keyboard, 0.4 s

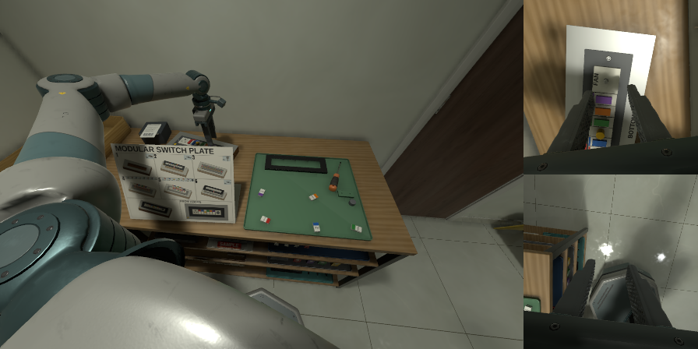R 602 427 10, 0 100 0, -12 0 -99, 44. L -234 543 669, -1 100 1, -9 0 -100, 48. Base. Head 27 50. Camera 668, 0 77 64, 100 0 0

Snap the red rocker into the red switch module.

L> d96 s46 q14
